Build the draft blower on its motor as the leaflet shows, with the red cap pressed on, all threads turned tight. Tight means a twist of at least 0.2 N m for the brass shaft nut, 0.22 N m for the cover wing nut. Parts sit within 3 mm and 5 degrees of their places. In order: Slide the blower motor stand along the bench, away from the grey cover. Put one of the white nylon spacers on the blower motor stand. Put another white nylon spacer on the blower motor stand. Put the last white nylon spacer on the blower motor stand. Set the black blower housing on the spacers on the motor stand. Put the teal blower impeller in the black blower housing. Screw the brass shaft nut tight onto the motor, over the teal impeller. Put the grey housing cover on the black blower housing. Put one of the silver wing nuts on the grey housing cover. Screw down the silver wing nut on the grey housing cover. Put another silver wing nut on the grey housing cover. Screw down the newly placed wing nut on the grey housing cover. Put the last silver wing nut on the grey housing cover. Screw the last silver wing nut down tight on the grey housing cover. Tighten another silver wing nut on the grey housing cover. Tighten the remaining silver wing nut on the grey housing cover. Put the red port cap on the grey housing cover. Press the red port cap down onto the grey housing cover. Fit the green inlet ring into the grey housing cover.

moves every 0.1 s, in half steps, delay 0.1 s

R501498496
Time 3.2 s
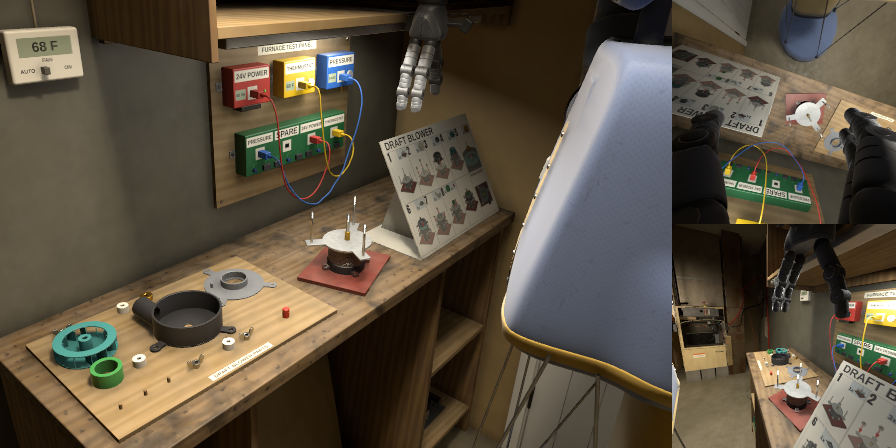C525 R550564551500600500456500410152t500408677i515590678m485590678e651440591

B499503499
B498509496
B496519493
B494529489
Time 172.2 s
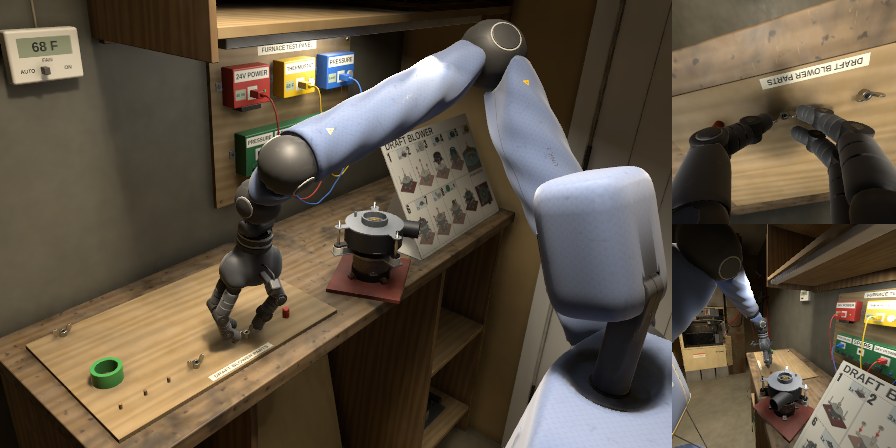C525 R465654468487599511415495447025t500474676i515525678m485520676e571535504

R536442543e565484509
R549426565500498500500e588480511
R559418576e597482513
R563416584e598486511
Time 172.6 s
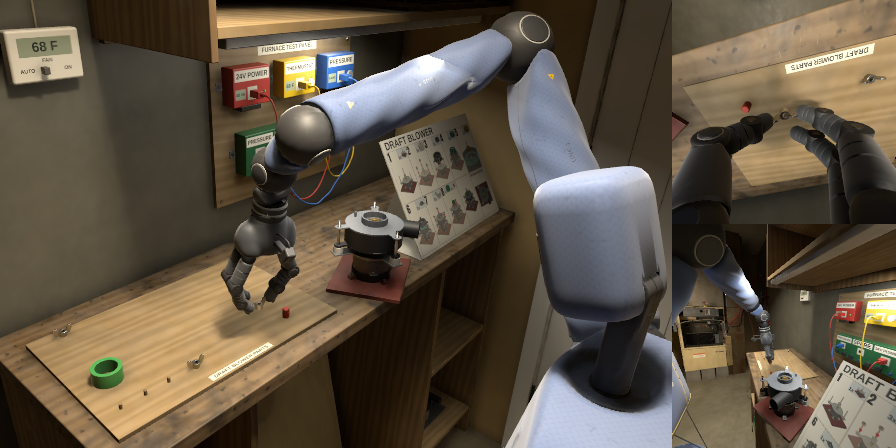C525 R472642477487599511416495446025t500475676i515525678m485519676e585532506

R562422586501498498500e590492508
R561430590e585494505
R563438594501498498500i500491498e581498507
R563448594e575504509
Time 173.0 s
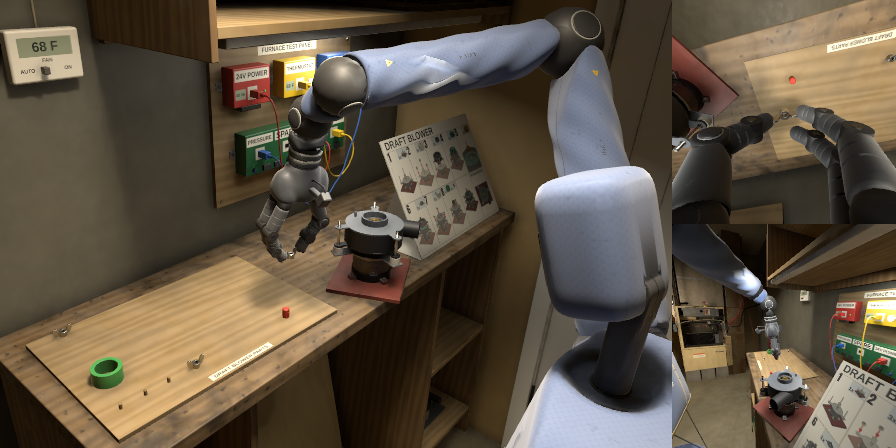C525 R485625497487599510417495445025t500475676i515525678m485519676e606529508

R564464593e566508511
R562480591t500505499i500492498e560514513
R555492578t500504499i500493498e550516513
R543500560e535514513
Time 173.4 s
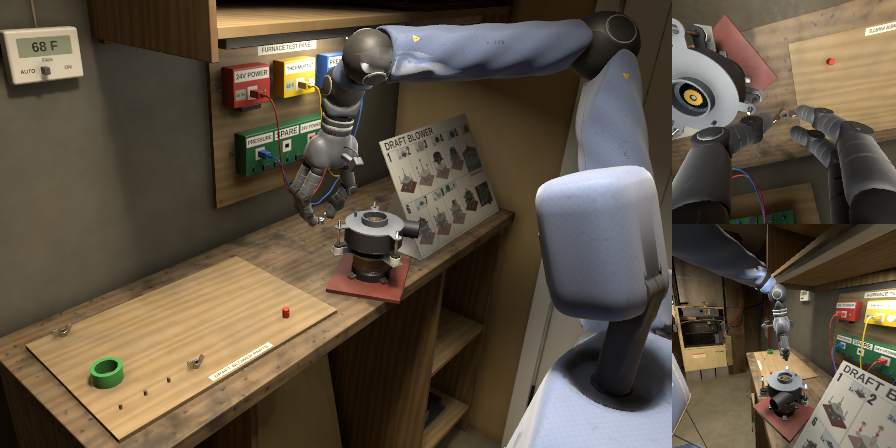C525 R499618517486599510417494444025t500475676i515525679m485519676e622531510

R526500536t500503499m500501501
R509500511i500494498
hold
R500498497t500503499m500501500
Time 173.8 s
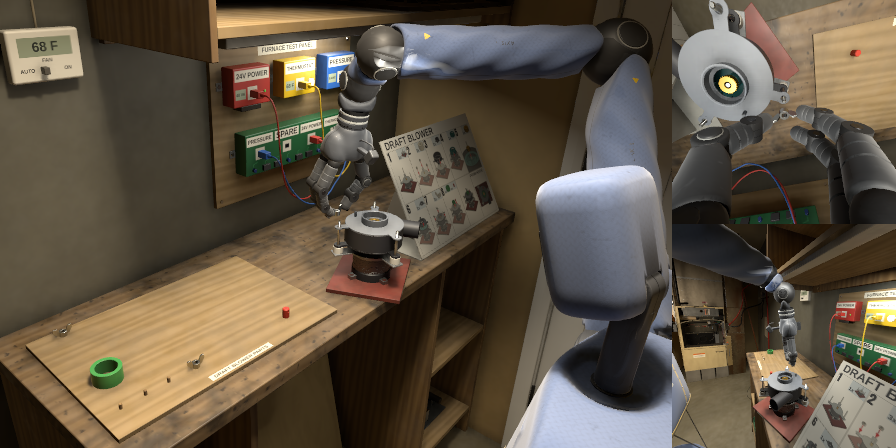C525 R505618526487599510417495445026t500474676i515525679m485520677e628533512

hold
hold
R504500491t500504499i500493498m500499500
R509504484500498500500t500505498
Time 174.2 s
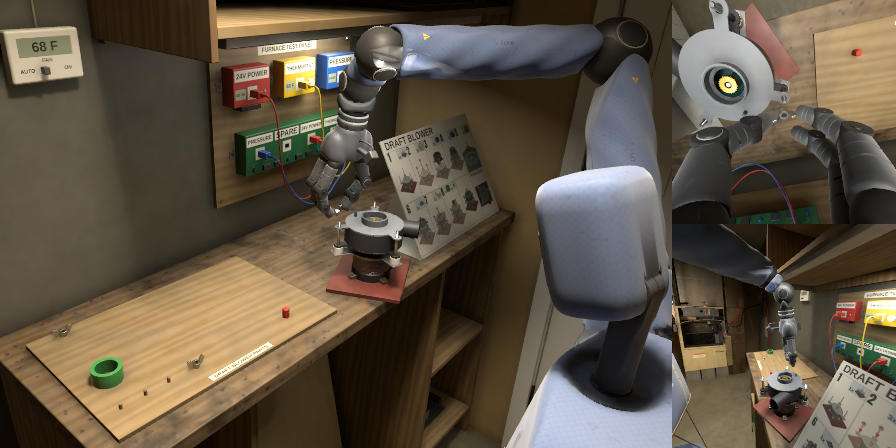C525 R506618526487599511417495445026t500474676i515525678m485521677e627533512

R509506484t500506498
R507506487
R503508492t500505499i500492498
R501508496
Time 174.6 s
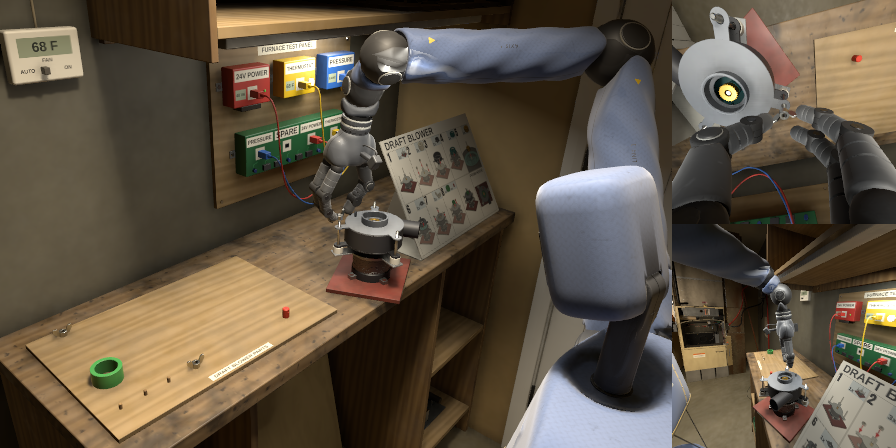C525 R507620524487599511417495444025t500474676i515525678m485520677e629534513

R501510496
R501510496t500504499i500493498
Rt500503499i500494498m500501500
hold
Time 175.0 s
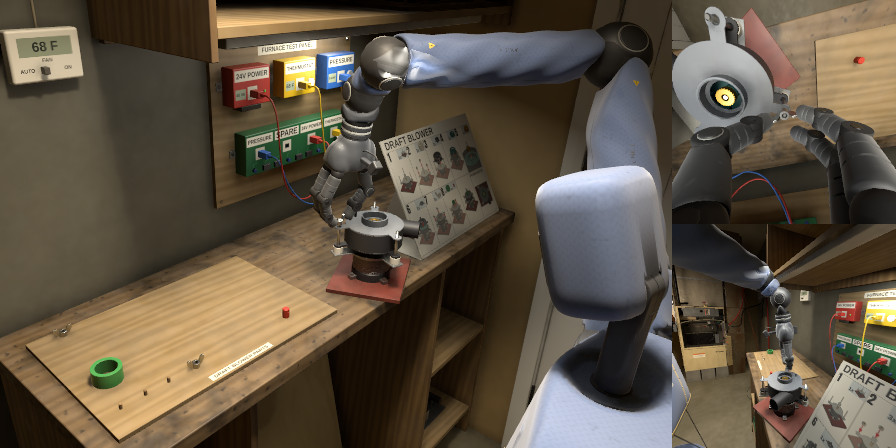C525 R507622524487599511417495444025t500474676i515525678m485520677e629535514

Rt500502499i500495498
hold
R500498497i500495499
Rt500501500i500498500
Rt500499500i500501500m500501500
Rt500498500i500502500m500502500
Rt500497500i500503500m500504500
Rt500496500i500504500m500505500
Ri500504499m500507500
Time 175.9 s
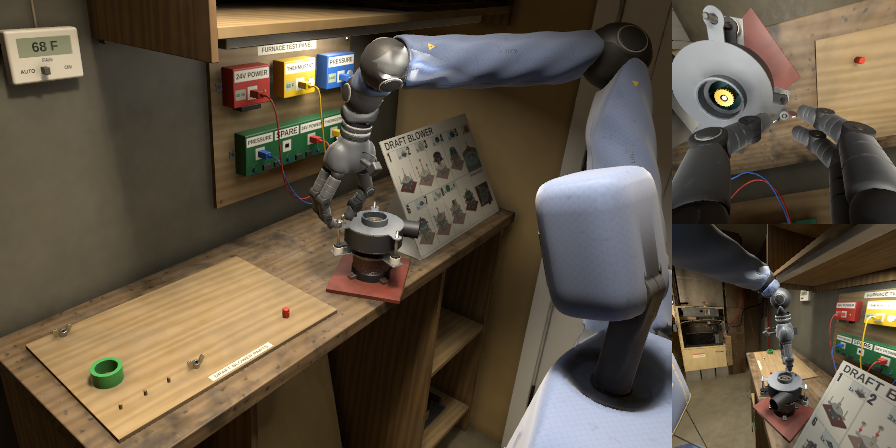C525 R507623524487599511417495444030t500472676i515527679m485522677e629535514

Ri500503500m500506501
Rt500499500
hold
R502496494m500501500
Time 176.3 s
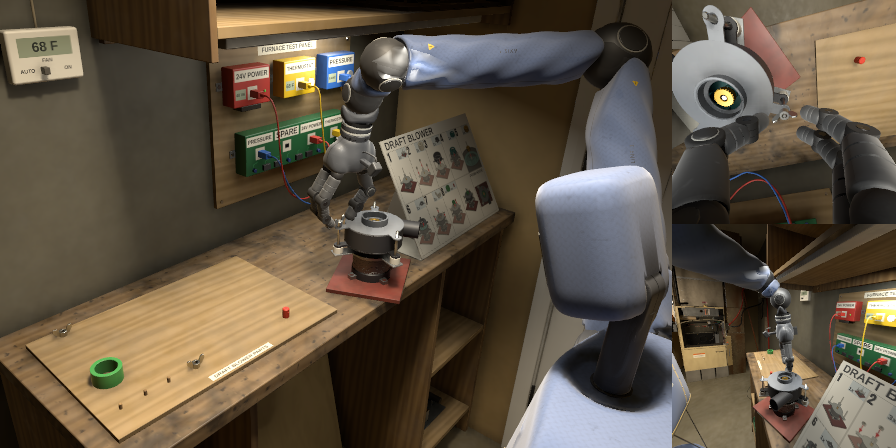C525 R507623524487599511417495444039t500469676i515531678m485529678e629535514

R506494475m500501500
R507492456e509492491
R493492448e494488488
R475496453e474490491
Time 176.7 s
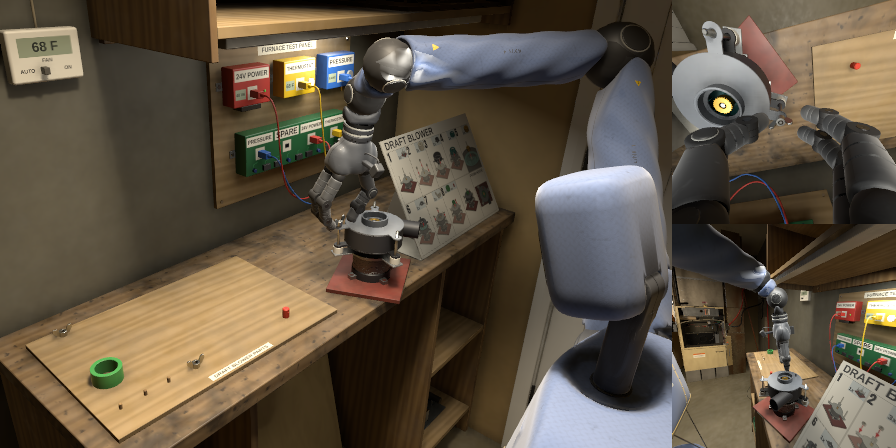C525 R508622519487599511417495444040t500468676i515531678m485530678e630534513

R465500470
R463498486
R467498501
R470496511
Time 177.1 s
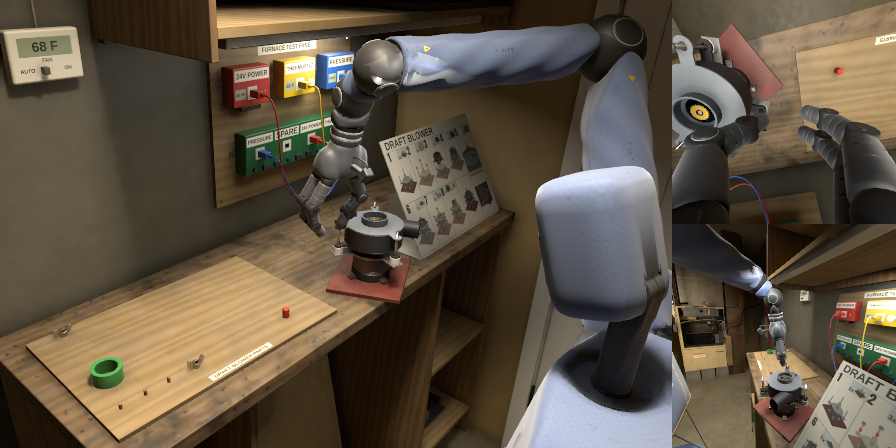C525 R502622513487599511417496444040t500468676i515531678m485530678e623532511

R478496524
R488498531
R500498534502500501500
R512498531503500502500e520506507
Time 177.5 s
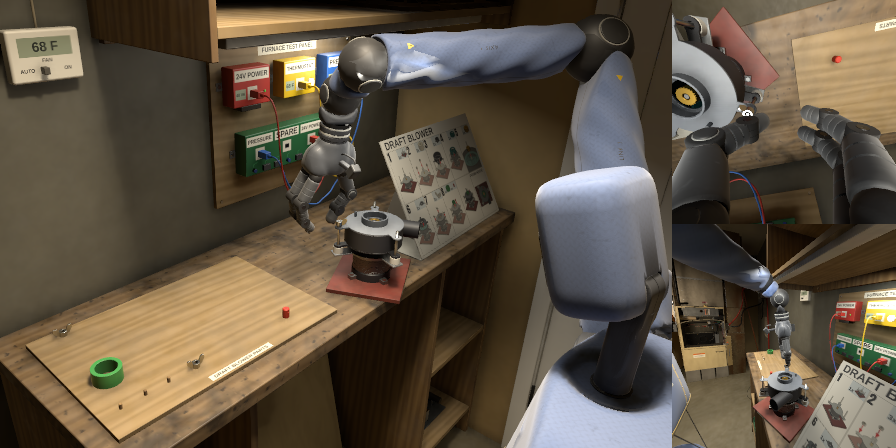C525 R497622518487599510417495444038t500470676i515531678m485530678e619532512

R525498523t500497501
R533498512500500500500t500496501
R534498497
R532498483t500495502
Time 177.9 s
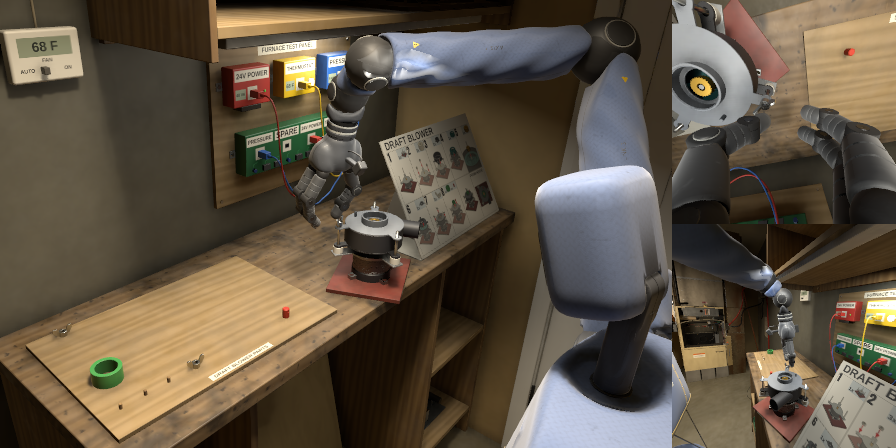C525 R501622523487598511417495444037t500471676i515531678m485530678e623534513

R525498471t500496501
R516498464
R502498462e500494493
R490496463
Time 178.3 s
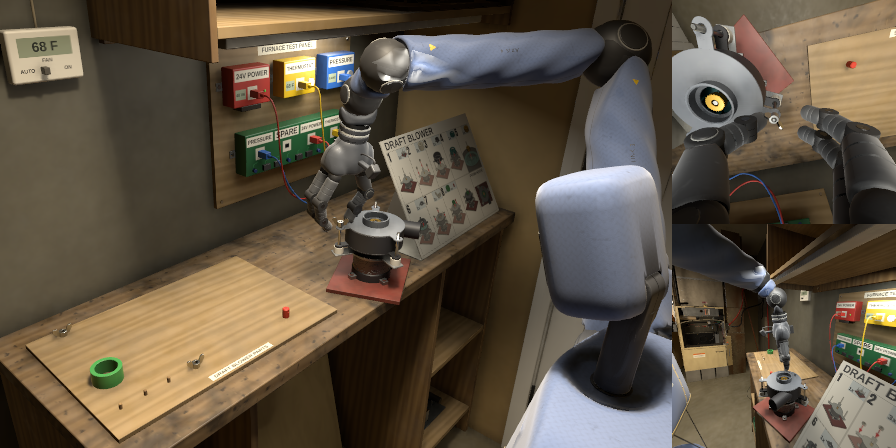C525 R506622519487598511417495444043t500465677i515531678m485530678e628534513

R478496469t500502500
R470498481t500504499
R466500496t500505499
R467498508t500506499
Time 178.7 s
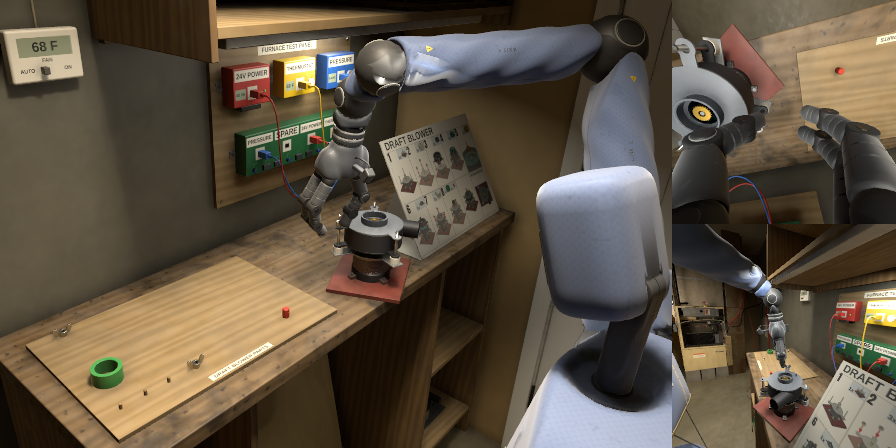C525 R502622513487599511417495444045t500463678i515531678m485530678e624532511

R475496521t500506499
R483498530e489504505
R498498533
R511498533503498502500t500499500
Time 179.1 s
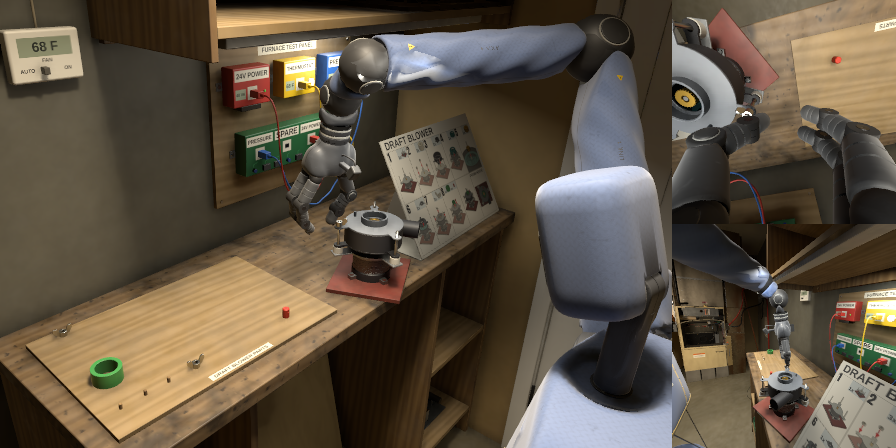C525 R497622517487599511417495445037t500471676i515531678m485530678e619532511

R521498525502498501500t500497500
R530498517t500496501
R533498502t500494501
R533498489
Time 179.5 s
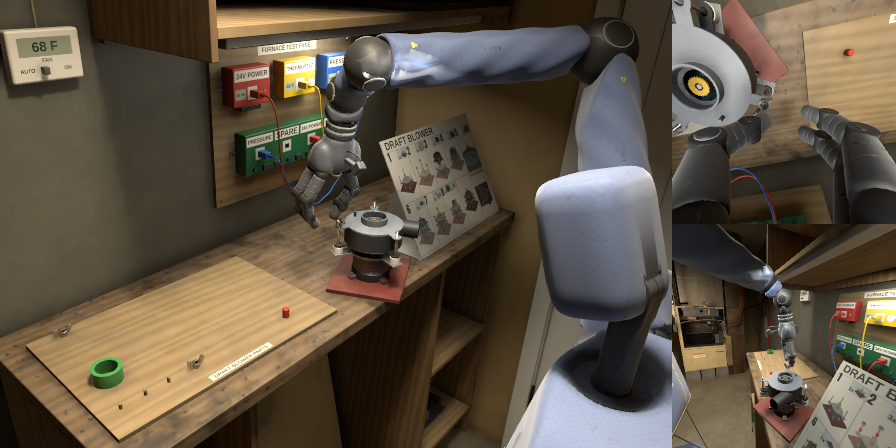C525 R500622523487599511417495444035t500473675i515531678m485530678e623534513

R527498475t500494501e522500496
R517498466
R505498459t500497501
R494498461
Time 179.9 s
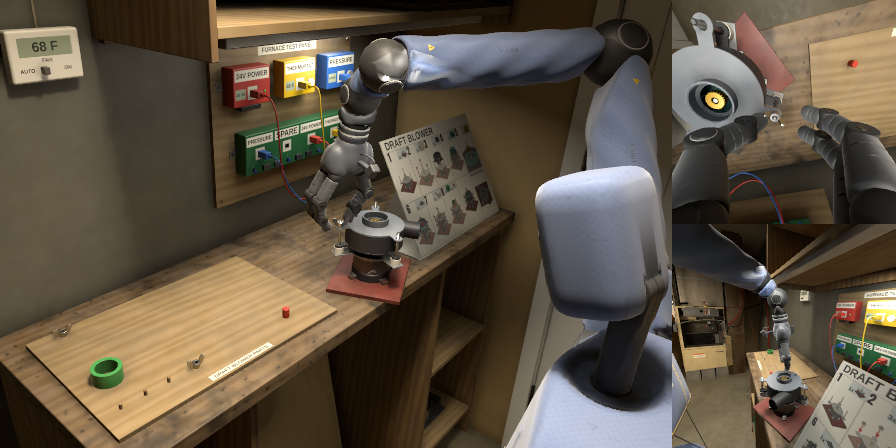C525 R506622519487598511418495444042t500466677i515531678m485530678e628534512

R481498469498502499500t500501500
R472496477t500503500
R467498491t500505499
R468498504t500506499e471496499
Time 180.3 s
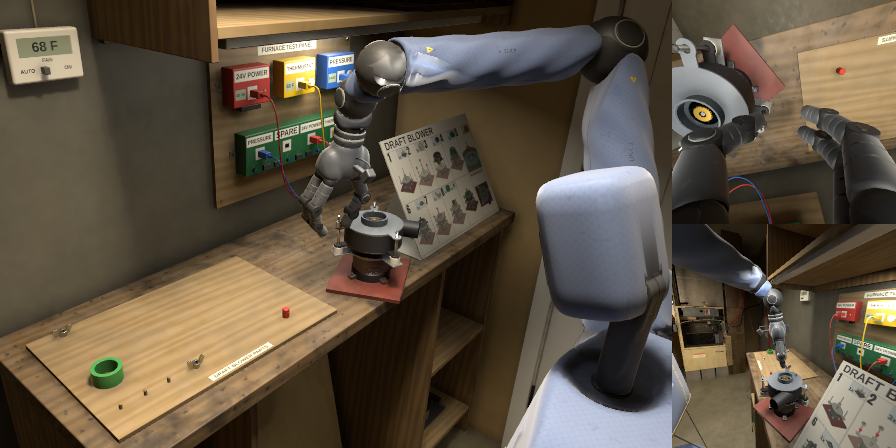C525 R503622513487599511417495445045t500463678i515531678m485530678e624533511

R473498517t500506499
R480498528t500504499
R493498534502498501500
R507496535
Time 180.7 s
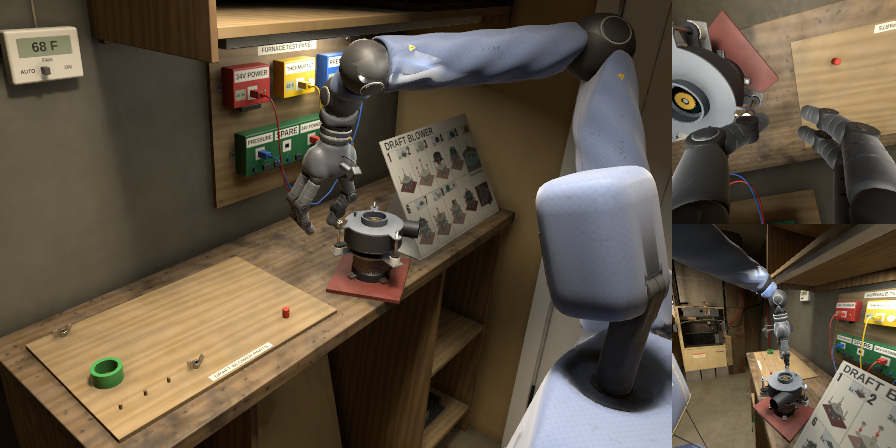C525 R497623516488599511417495445038t500470676i515531678m485530678e619532511

R520498527
R526498519t500497501
R533498506500500500500t500496502e529506504
R535498493t500495502
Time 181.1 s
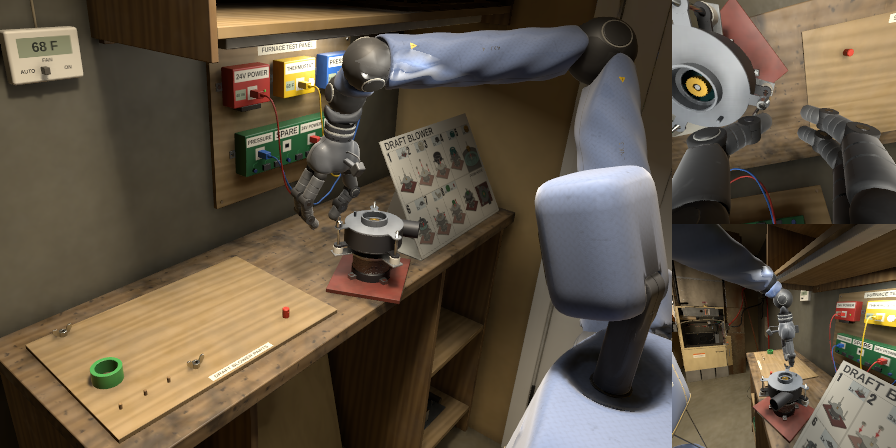C525 R500622523487599511417495444035t500473675i515531678m485530678e622534513

R528498478t500494502
R520498468
R510498463t500497500
R498498462
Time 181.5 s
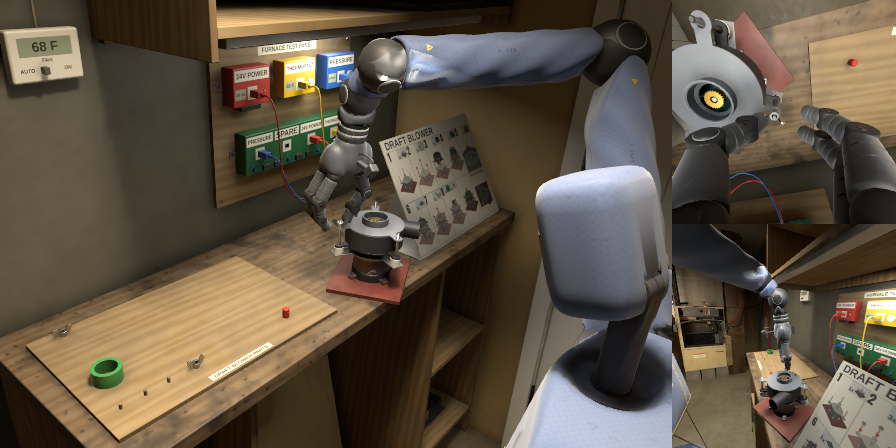C525 R506623520487599511417495444041t500467678i515531678m485530678e628534513

R483498466e482492494
R473498473t500503499e475492494
R468496487t500504499
R468498500t500505499
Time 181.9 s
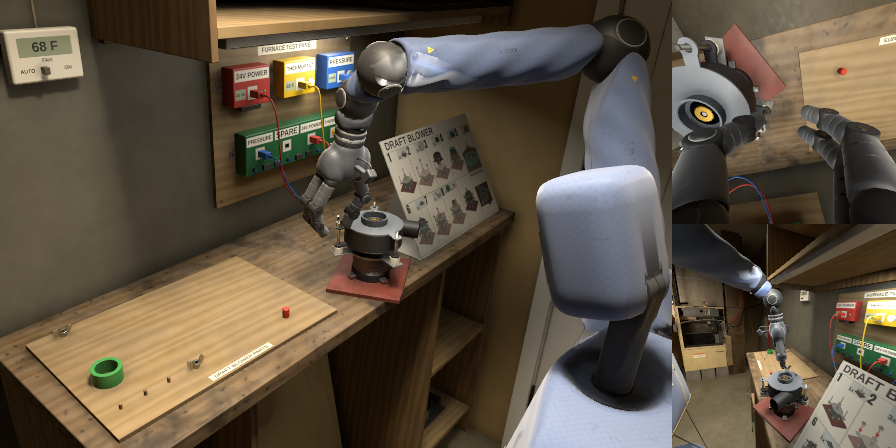C525 R503623513487599511417495444045t500463678i515531678m485530678e625532511

R472498515t500506499
R477498525t500505499
R490498532t500504499
R502498536502500501500
